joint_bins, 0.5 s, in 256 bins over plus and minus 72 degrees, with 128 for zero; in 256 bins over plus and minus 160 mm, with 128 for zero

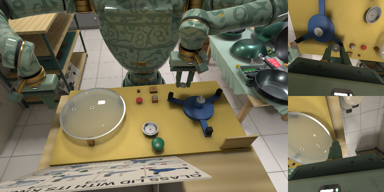R joints 114 54 -104 103 -116 100 -170, 515 -283 106, 1 1 -100, 13 -99 0, 0. L joints 120 47 -102 125 131 -100 110, 420 176 140, 0 0 -100, 5 -100 0, 27. Torso joints 234. Base. Camera 885 71 573, -67 -5 -74, -6 100 -2

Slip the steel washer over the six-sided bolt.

128 128 128 128 128 128 128 1 125 146 126 124 123 125 115 0 128 128 128 128
